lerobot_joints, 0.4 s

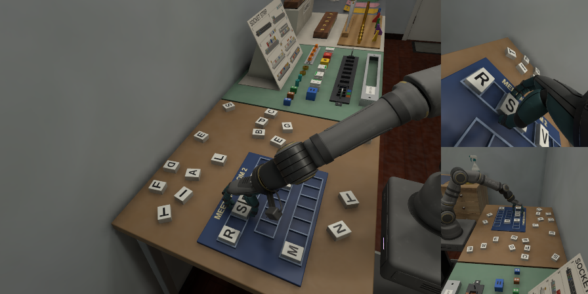R joints -33 22 0 100 -40 34 64, 513 226 29, 0 -2 -100, 100 -5 0, 45, tips 13 10 104, 18 68 105, 4 68 105. Torso joints 379. Base. Camera 362 580 556, 36 -67 -65, -90 -43 -6
{"j1.pos": -32.7, "j2.pos": 21.9, "j3.pos": -0.1, "j4.pos": 99.7, "j5.pos": -40.1, "j6.pos": 34.1, "j7.pos": 64.1, "grip.pos": 56, "thumb_x.pos": 12.8, "thumb_y.pos": 10.3, "thumb_z.pos": 104.4, "index_x.pos": 18.0, "index_y.pos": 68.2, "index_z.pos": 105.3, "middle_x.pos": 3.7, "middle_y.pos": 68.0, "middle_z.pos": 105.3, "t1.pos": 379.5, "forward.pos": 0.0, "left.pos": 0.0, "turn_left.pos": 0.0}

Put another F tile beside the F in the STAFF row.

{"j1.pos": -31.8, "j2.pos": 19.8, "j3.pos": 1.1, "j4.pos": 98.0, "j5.pos": -37.5, "j6.pos": 37.2, "j7.pos": 60.6, "grip.pos": 56, "thumb_x.pos": 12.8, "thumb_y.pos": 10.0, "thumb_z.pos": 104.5, "index_x.pos": 18.0, "index_y.pos": 68.1, "index_z.pos": 105.3, "middle_x.pos": 3.7, "middle_y.pos": 67.7, "middle_z.pos": 105.2, "t1.pos": 379.4, "forward.pos": 0.1, "left.pos": 0.0, "turn_left.pos": 0.0}
